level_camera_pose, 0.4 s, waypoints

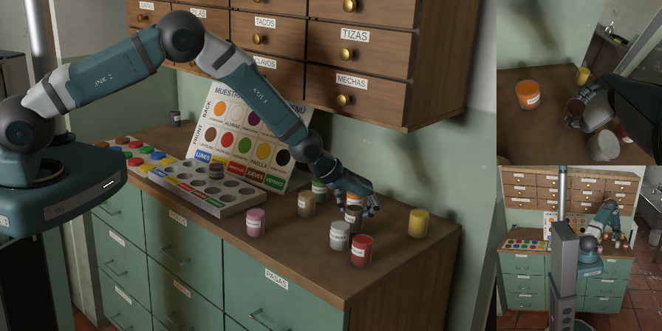R 257 586 1148, 9 93 37, 97 0 -24, 37, tips 15 22 124, 21 74 125, 4 73 124. Base. Camera 1500, 0 38 92, 100 0 0
R564646537509593537597500476037t500500500i500500500m500500500 B500500500

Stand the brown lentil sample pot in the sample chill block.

R552633544509593536597500476023t503528492i500481495m501492498 B501500500
